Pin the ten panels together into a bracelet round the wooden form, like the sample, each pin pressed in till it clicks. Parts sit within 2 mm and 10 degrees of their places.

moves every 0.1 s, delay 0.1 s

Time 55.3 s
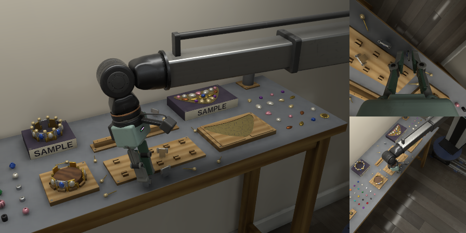C529 R483636428523597491463500407018e494581440

hold
hold
R500500500500500500488
hold
hold
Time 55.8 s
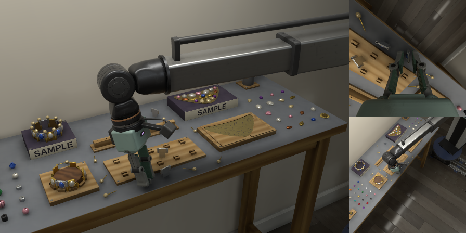C529 R483638428523597491463500407016e494581440

hold
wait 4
R499492500500501500500
R497486500501504500500
R489483499502515502500
R480487499503528503500
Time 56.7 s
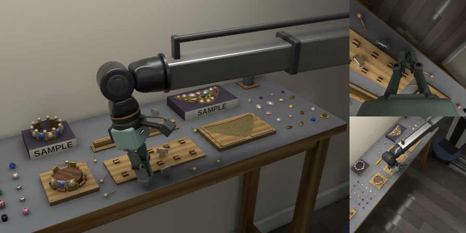C529 R482635428523597491460501408008e493578440

R472491498503537504500
R469493498503541503500
R469494498502542503500
R469495499501543503500
R469496499500543503500
